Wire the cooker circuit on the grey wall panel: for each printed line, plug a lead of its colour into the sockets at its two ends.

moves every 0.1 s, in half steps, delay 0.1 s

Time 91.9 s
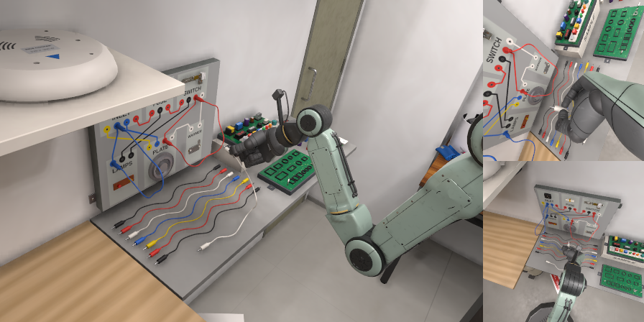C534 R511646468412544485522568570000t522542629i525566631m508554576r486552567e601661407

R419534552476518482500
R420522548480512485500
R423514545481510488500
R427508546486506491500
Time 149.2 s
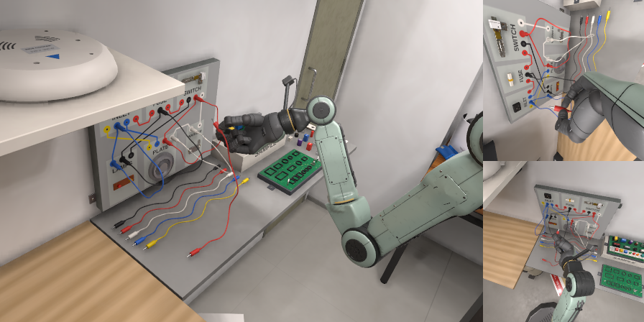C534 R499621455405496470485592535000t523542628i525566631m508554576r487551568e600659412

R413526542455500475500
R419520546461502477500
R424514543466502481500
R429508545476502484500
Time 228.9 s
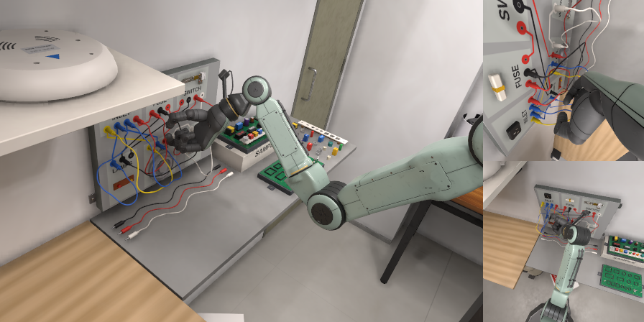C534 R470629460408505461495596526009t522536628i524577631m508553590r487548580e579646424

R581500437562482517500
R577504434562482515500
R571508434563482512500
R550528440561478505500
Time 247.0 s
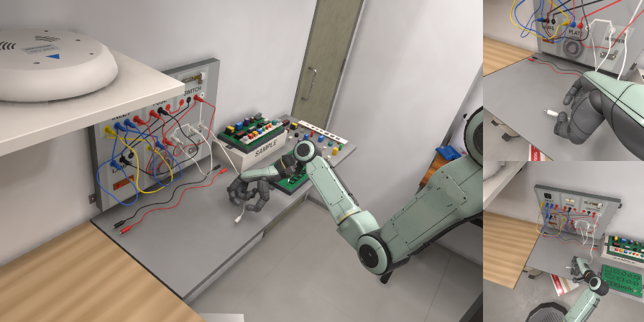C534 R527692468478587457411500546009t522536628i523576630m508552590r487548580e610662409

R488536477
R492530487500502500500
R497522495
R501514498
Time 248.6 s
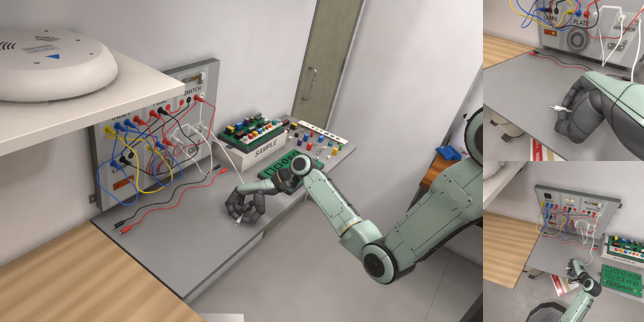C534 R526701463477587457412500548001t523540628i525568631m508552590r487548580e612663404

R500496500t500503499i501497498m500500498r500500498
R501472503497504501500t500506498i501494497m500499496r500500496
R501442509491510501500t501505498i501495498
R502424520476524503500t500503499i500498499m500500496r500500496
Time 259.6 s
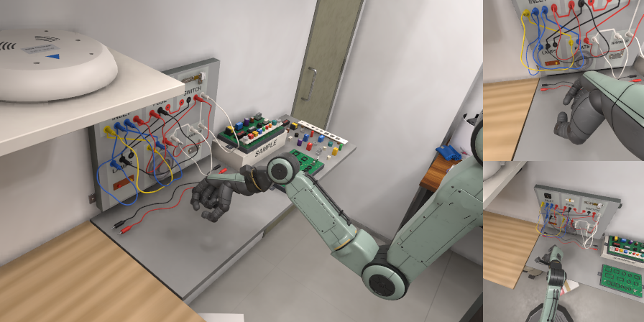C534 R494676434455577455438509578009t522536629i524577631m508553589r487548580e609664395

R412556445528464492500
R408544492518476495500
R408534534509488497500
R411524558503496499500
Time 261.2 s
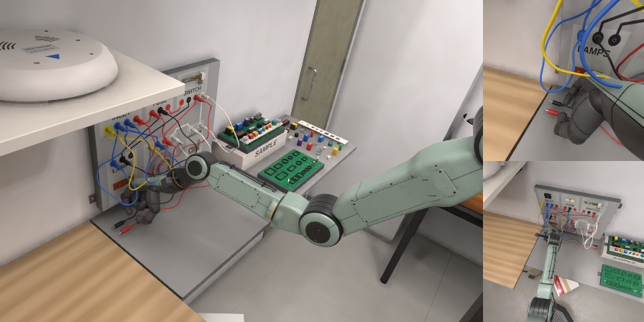C534 R450692445470587461421500561009t522536629i524577631m508553589r487548580e570646413

R488526479514500515500
R488532479512500514500
R490530484509498511500
R502524486503500503500
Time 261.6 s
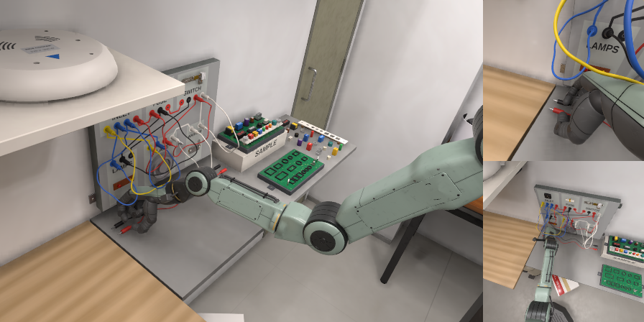C534 R447698442462587468421488561009t522536629i524577631m508553589r487548580e572648409

R512512489497500497500
R516504490494500494500
R516504490494500492500
R511504491492500491500
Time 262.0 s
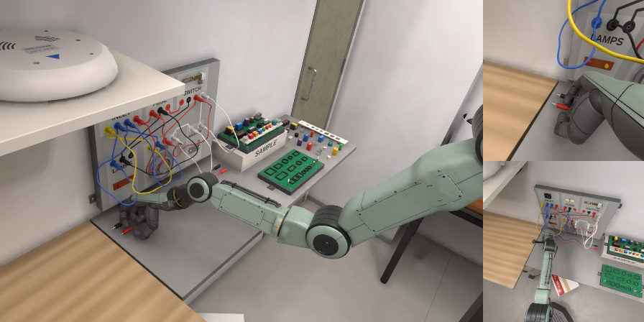C534 R449700439464587466421491561009t522536629i524577631m508553589r487548580e574650408

R509506492492500491500
R506506495494500492500
R503504497495500494500
R503502497
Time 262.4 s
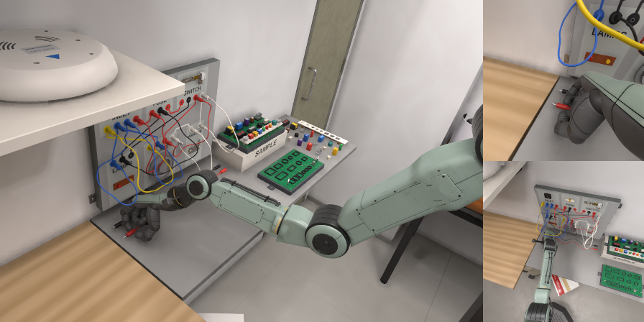C534 R451701438469588463421498561008t522538628i524577631m508553589r487548580e573649408

hold
Rt500498501
R500502500
hold
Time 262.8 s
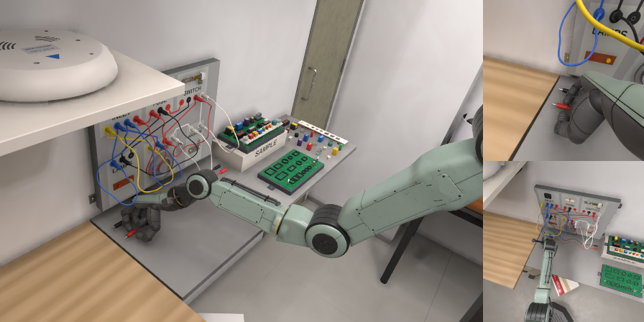C534 R452701437470587462421499561008t522537628i524577631m508553589r487548580e573649408

hold
Rt499498502
Rt499497502
hold
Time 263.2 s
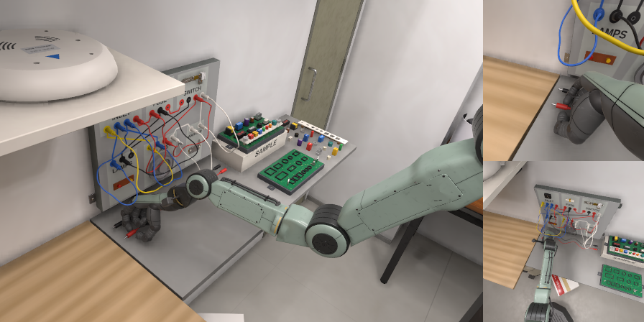C534 R452701437470587462421499561008t523537628i524577631m508553589r487548580e573649408

hold
R497502501500498500500t499500501i500498500
R496502505500496500500t499504500i500495500
R496504505t500504500
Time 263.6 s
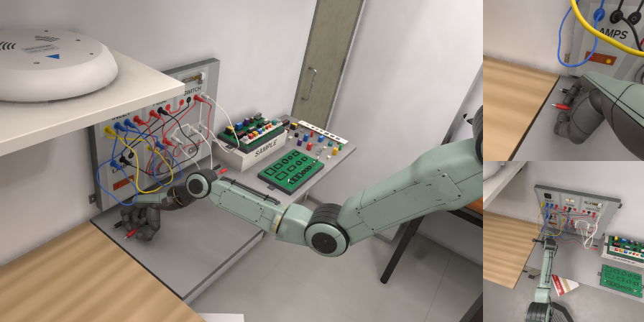C534 R451701438471587461420500560009t523537629i524576631m508553589r487548580e573649408

Ri501495500
Ri501495500
Rt499501500i500495500
Rt499503500i500495500
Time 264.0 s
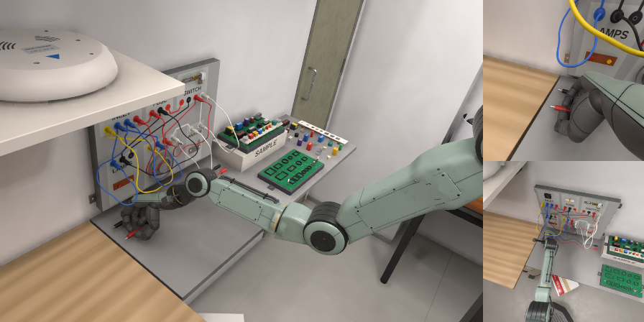C534 R451701438471587461420500560002t523540629i525569631m508553589r487548580e572648409

Rt499504500i500499500
Rt499501499i500498498r500500499
Rt500503498i501496497m500500497r500501497
Rt500505497i501493496m500500496r500500496
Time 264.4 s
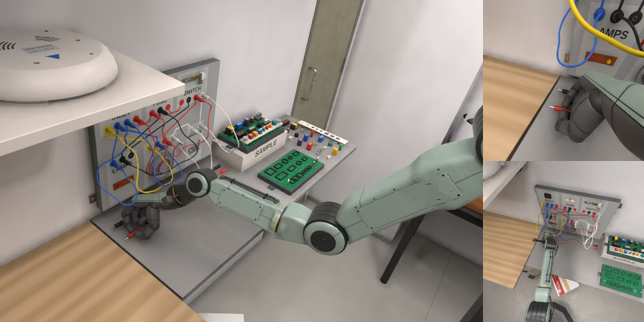C534 R451701438471587461420500560000t523541628i525567631m508553589r487548579e572648409

Rm500500496r500500496
Rt500506498m500500496r500500497
R502500501m500500496r500500497
R514490488i501494498m500500496r500500497
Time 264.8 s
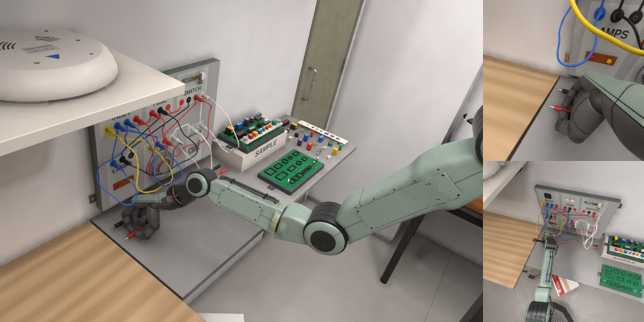C534 R451701438471587461420500560000t523542628i525566630m508553584r487548575e572648409

R531478474t500504498i501495498m500500496r500501497
R549472459i501496498m500500496r500501497
R565470447m500500497r500501497
R571464447497500501500t501505498i501495498m500501497r500501497
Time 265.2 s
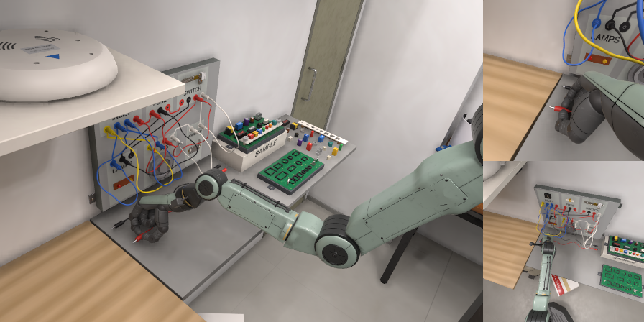C534 R460697432470588462420499560000t523541628i525566630m508553578r487549571e580654405

R573452454495504503500t501506498
R568436471489510507500i501494498r500501498
R556412503481518513500t500507497i501494497r500502499
R545392531475524519500
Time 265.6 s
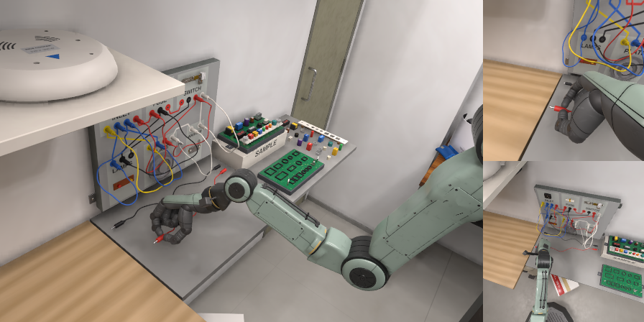C534 R475684424464584459424499565000t523541629i525566631m508554576r487551568e596661397

R537384543473526521500
R534384546473526521500
R532384546474526521500
R532384544476524522500
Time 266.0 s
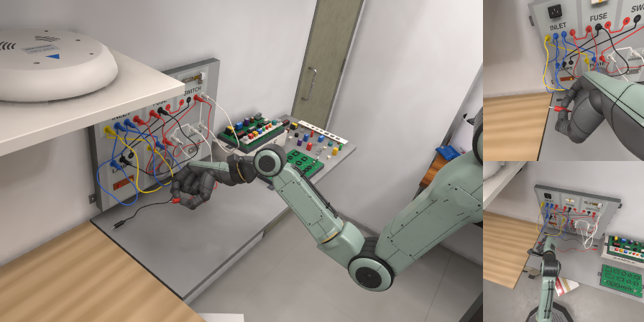C534 R483658433443568454439503579000t523542629i525566631m508554576r487552567e601662398

R532384544478520523500
R533382542478518523500
R532382539478516523500
R530384537478516523500
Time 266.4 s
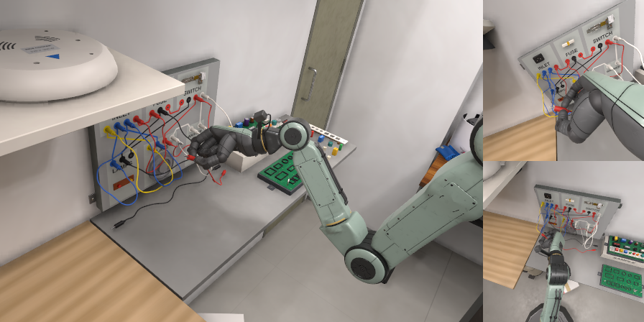C534 R489631443426549454452508587000t523542629i525566631m508554576r487552567e600661402

R530382537480514523500
R529382534483512522500
R529384534483510522500
R531384535483510520500
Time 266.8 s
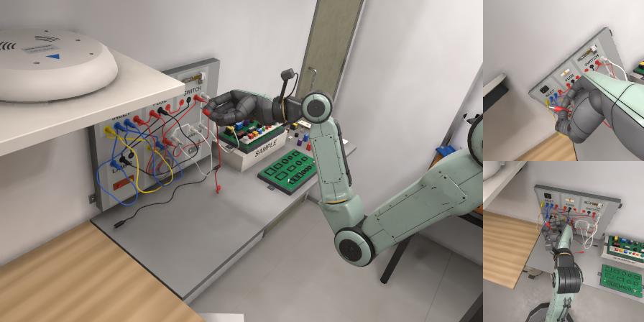C534 R495604451414529457459514590000t523542629i525566631m508554576r487552567e595658411

R531384535483510520500
R532406539478510516500
R538466552463512505500
R544526560451512497500
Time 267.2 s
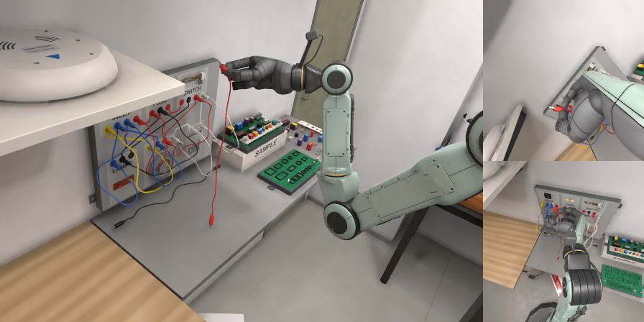C534 R502582460409511461465525590000t523542629i525566631m508554576r487552567e589651425

R544574560444514491500
R541602557441514488500t502507497
R538610554442516486500
R535612542442516486500
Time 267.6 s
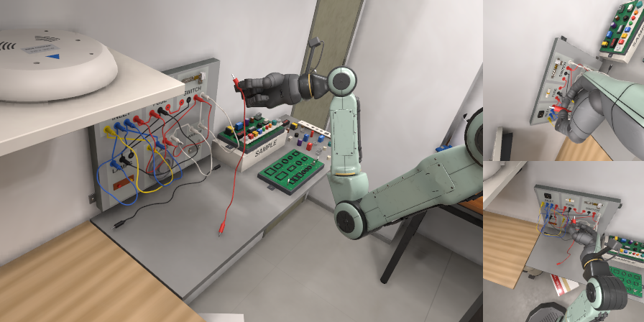C534 R511599474405503469478564573000t523542629i525566631m508554576r487552567e597652427

R529614515440512485500
R506600502442506486500i501495498
R464566514446502485500i501495497
R431538533448498484500t500507497i501493496
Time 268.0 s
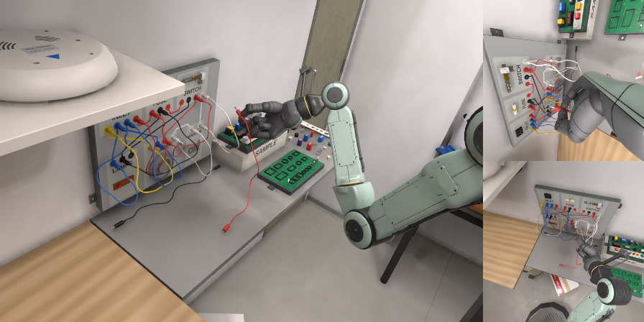C534 R514622478403501475491592538000t523542629i525566631m508554576r487552567e603656423

R424524541455496482500
R428518542463496484500i501493497
R433512540467496485500
R435508540473498487500
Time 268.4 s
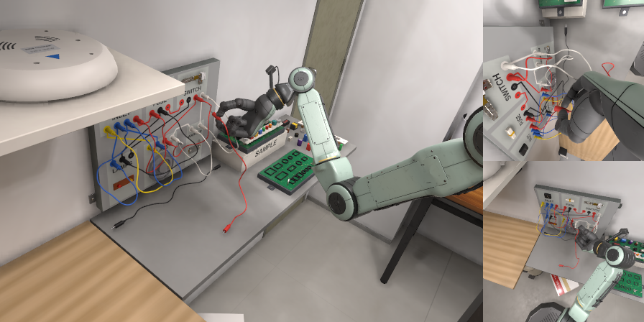C534 R497627487404504471502600505000t523542629i525566631m508554576r487552567e592646436

R435504547484500491500
R437504547493500496500
R444500543
R463498532
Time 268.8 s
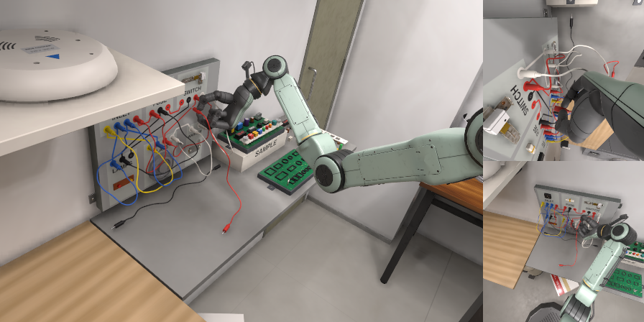C534 R483629496405505469508599493000t523542629i525566631m508554576r487552567e581633447

R479498519503502499500
R491498510
Rt500506498i501494497
Rt500504498i500496498r500499500
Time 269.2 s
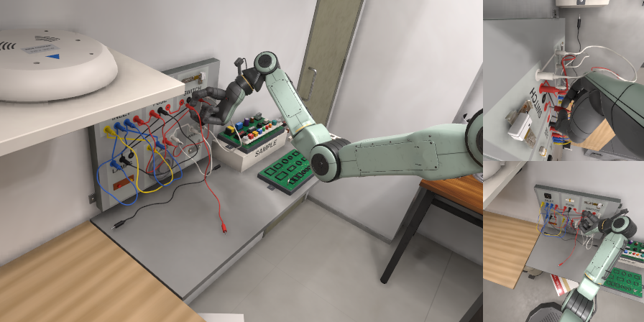C534 R479629500405506469509599494000t523542629i525566631m508554576r487552567e578627450

Rm500500502r500499502
Rt500504498m500499503r500499503
Rm500499503r500499503
Rm500500502
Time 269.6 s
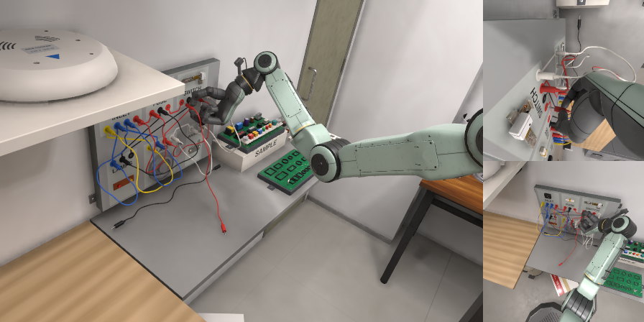C534 R479629500405506470509599494000t522541629i525566631m508553578r487551570e578627450

hold
hold
R496500499
R492500500
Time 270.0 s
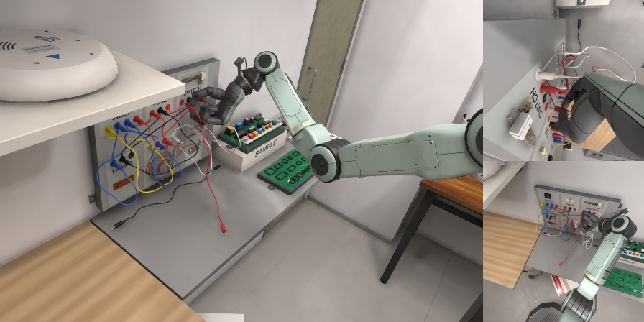C534 R479629500405506470508599494000t522541629i525566631m508553580r487550571e578627450

R491500503
R492500506
R498500508
R501500509
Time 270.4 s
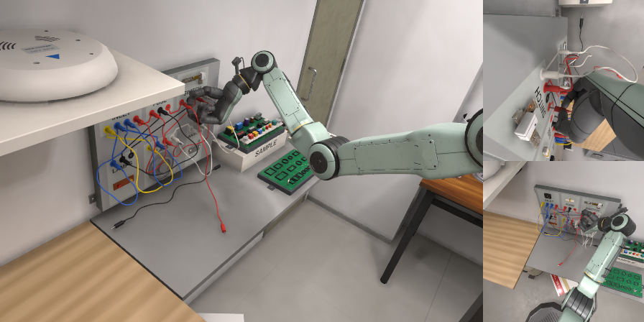C534 R477629500405506470508599494000t522541629i525566631m508553580r487550571e576626450

R502498507
hold
hold
hold
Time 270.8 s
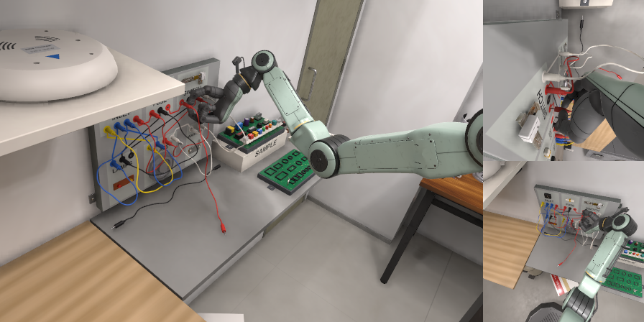C534 R477629501405506470508599494000t522541629i525566631m508553580r487550571e576625451

hold
R499500502t501505498m500500501r500500501
Ri501495497m500500499r500500499
R497500503t501506498i501494497m500500498r500501498
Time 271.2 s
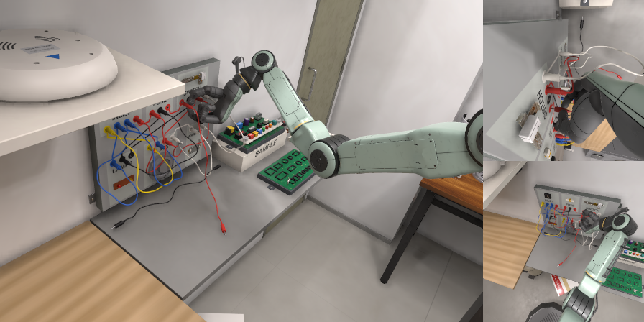C534 R477629502405506470508599494000t522541629i525566631m508553580r487550571e576625451

Rt501507497m500500497r500501497
Rt501508497i502492496
R497500503t501509496i502491495m500501498
R494500505t501510496
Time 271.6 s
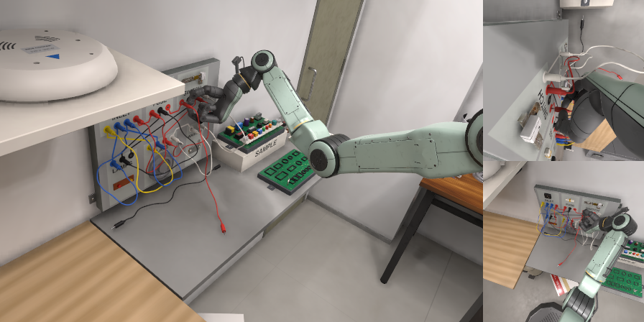C534 R477629502405506470508599494000t522542629i525566631m508553577r487551568e576625451

R494500505t502511495i502489494r500500499
R492500504
R492500506i501489494
hold
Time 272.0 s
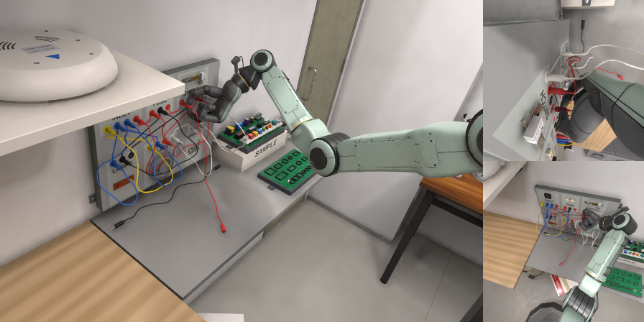C534 R476629502405506470508599494000t522542629i527566632m508554576r487551567e576624452

hold
hold
hold
hold
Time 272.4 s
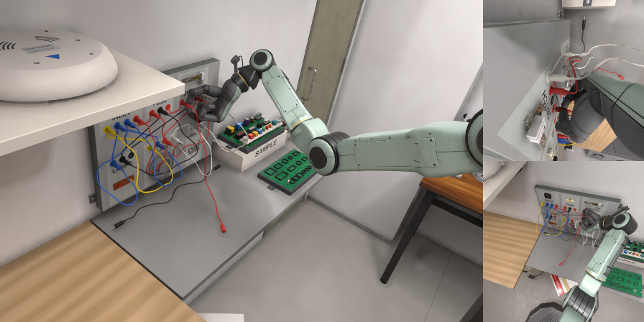C534 R476628503405506470508599494000t521542629i525566632m508554576r487551567e576623452

R497502501t503513494i503487492
Rt504521489i505480486m500499501r500500501
R495502503t505525485i505476482
R494502505i504475482
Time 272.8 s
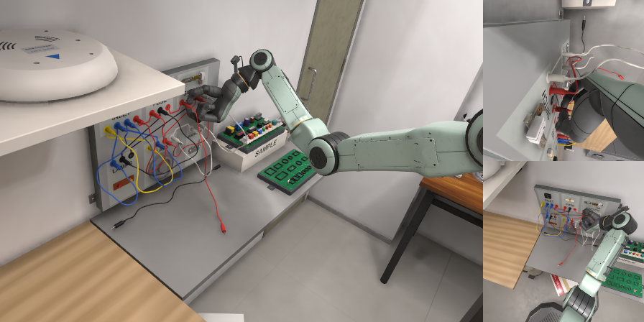C534 R476628503405506470508599494000t521543629i525566632m508554577r487551568e576623452

R492502504m500501499r500500499
R492502506t506525485
R489502507i506475481
R489502509
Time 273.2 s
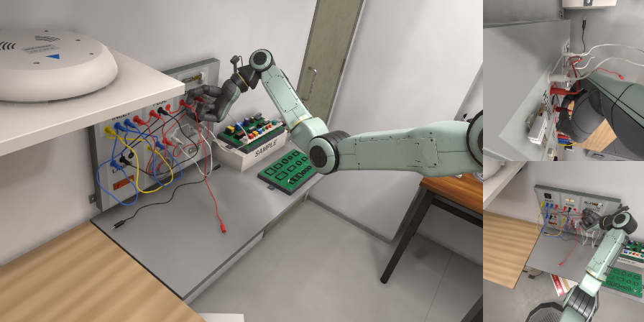C534 R475629503405506470508599494000t520543629i525566632m508554576r487551567e575623452

R486500510
R484500510
R484502510
R486502510
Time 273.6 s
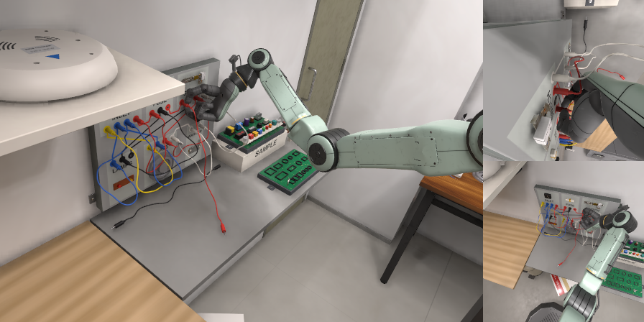C534 R474628504405506470508599494000t520543628i524566632m508554576r487551567e575621453

R486502512
R483502514
R481502515
hold
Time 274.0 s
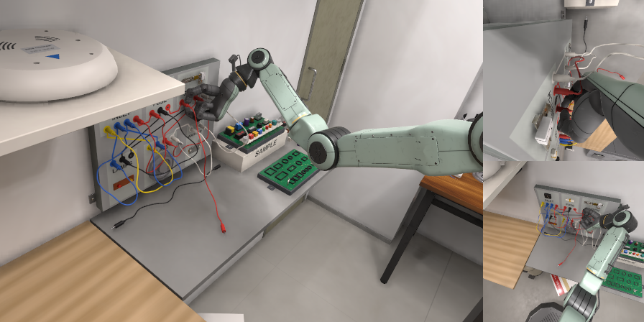C534 R474628504405506470509599494000t519544628i524567632m508554576r487551567e574621453

R487504508
R492504504
R494504505
hold
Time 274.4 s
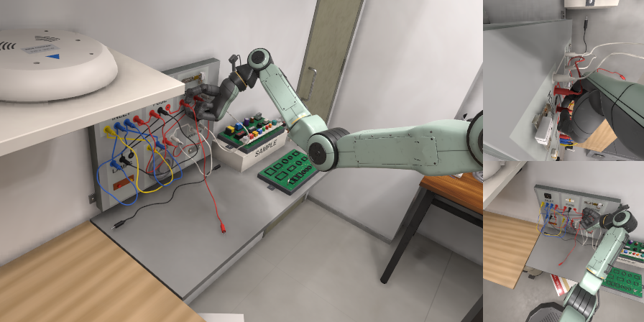C534 R474628504405506470508599494000t519543628i524566632m508554576r487551567e574621453

hold
hold
hold
hold
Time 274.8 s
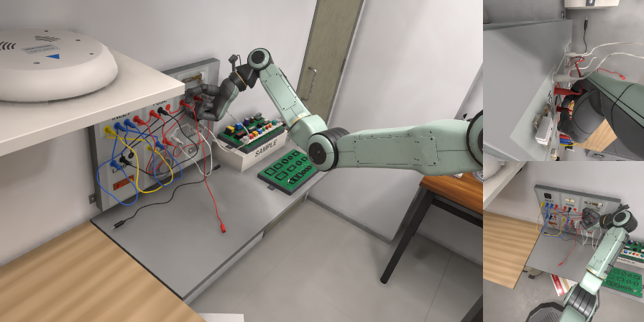C534 R474628504405506470508599494000t519543628i524567632m508554576r487551567e574621453

hold
R496502505t507523486i506476482r500500501
R500502506t505514492i503486489m500499504r500499504
R515502511t504500498i501502496m500499507r500499506
R537500516t503493501i499509498m500498510r500497509
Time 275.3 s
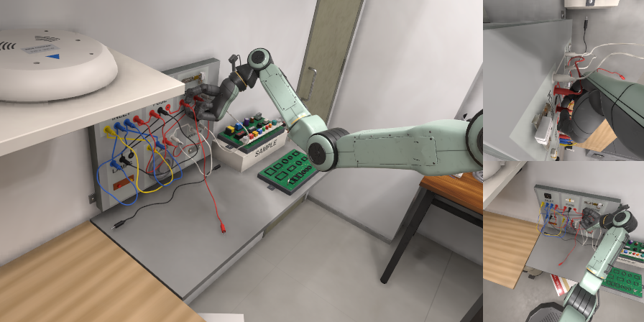C534 R474628504405506470508599494000t520543628i526567632m508554578r487550570e575621453

R569498520506498502500t502492501i498510499m499500507r500498508
R590498514515492507500i497508501m499500506r500499506
R583498488530482512500t500498500i499502500m500500504
R563500465548472515500m500500502
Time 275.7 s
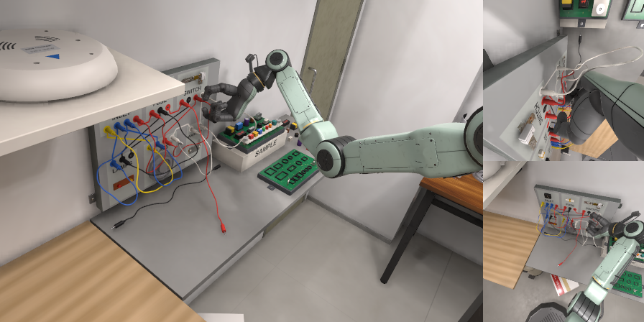C534 R490628507406506467505600503010t523536629i523577630m508553588r487548579e582626454

R552504455555468517500i500499500m500500501
R552504454556468515500
R556502457556470515500
R557500457557470514500
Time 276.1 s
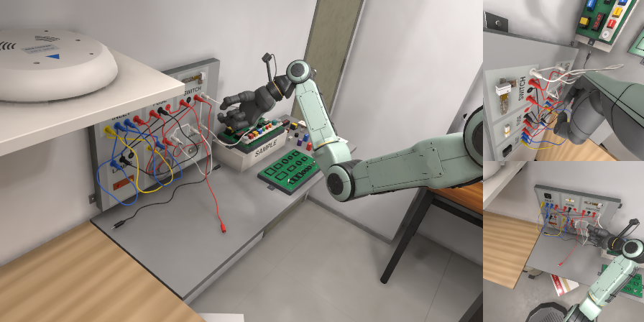C534 R503629497415512449488590543009t522536628i523576630m508552589r487548580e591639446

R556500455555470511500
R553500452556470509500
R553498452558470508500
R552498454557470505500
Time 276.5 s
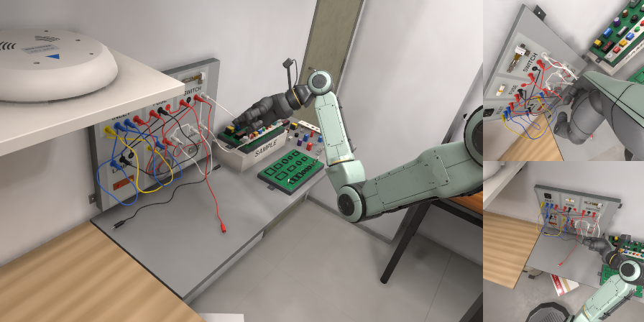C534 R516629487425530441468562572009t522536628i523576631m508552589r487548580e599648437

R548506454556468503500
R537516457552464500500
R512538462543458497500
R487560469535452494500
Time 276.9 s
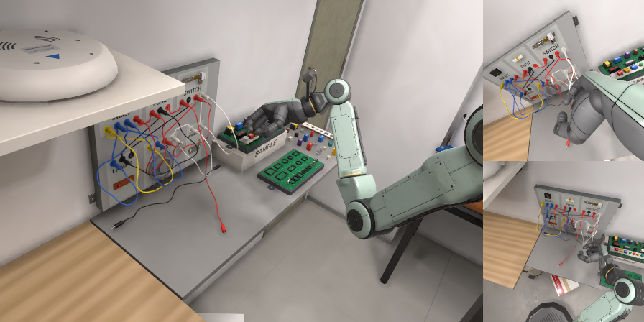C534 R526633477440554441447528580009t522536628i523576631m508552589r487548580e605654429

R473572473530446493500
R470576474526444491500
R470576474525446493500
R471576472526446498500
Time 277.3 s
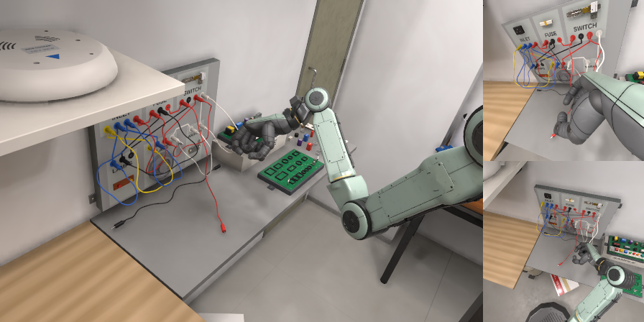C534 R522650471469570436419516556009t522536628i523576631m508552589r487548580e602653428

R472576470523444501500
R472576470522444503500
R471576472522444505500
R474576471518444508500
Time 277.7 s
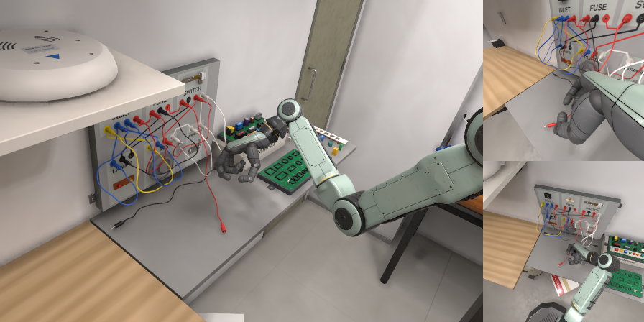C534 R517668464495581441402508518009t522536628i523576631m508552589r487548580e596651429

R475576473516446509500
R478574476513454511500
R488566486510472507500
R495556494505490504500
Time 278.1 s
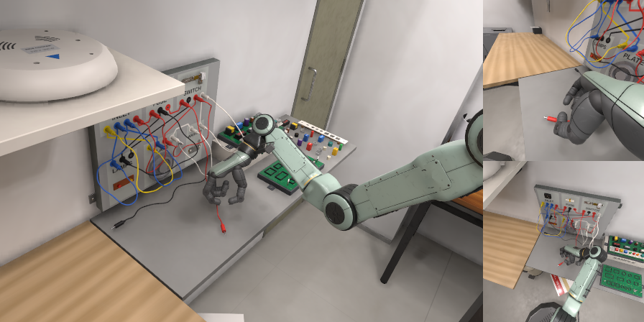C534 R512685459510587451402501480009t522536628i523576631m508552589r487548580e589648430

R501536498
R502518501
R502508501
hold
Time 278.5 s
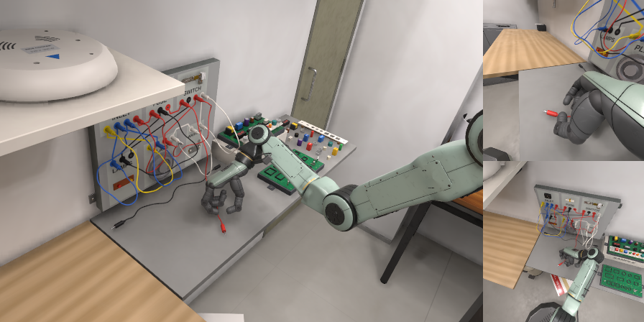C534 R512692458511587452402500478009t522536628i523576631m508552589r487548580e588648429

hold
hold
R503516484500498500500
R505534470500494500500
R502536473500494500500
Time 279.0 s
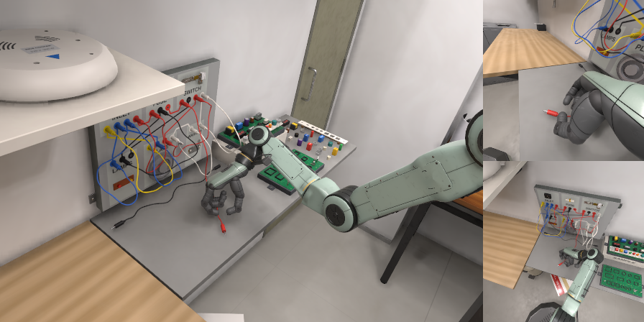C534 R513693457511587452402500478009t522536628i523576631m508552589r487548580e589649428

R501530484
R502522492
R501514498
R499506502
